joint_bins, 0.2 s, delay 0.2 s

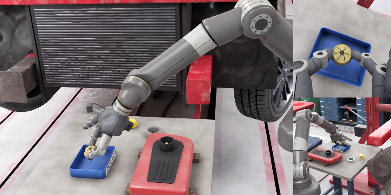R joints -55 43 -19 86 12 20 74, 664 500 70, 51 31 -80, 63 -77 10, 36, tips 0 -31 175, 30 108 170, 0 28 177, -30 104 173. Torso joints 698. Camera -127 1284 761, 53 -74 -43, -83 -56 -5

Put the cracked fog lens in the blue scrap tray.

130 131 130 129 130 123 128 36 128 128 128 128 128 128 128 128 128 128 128 128 128
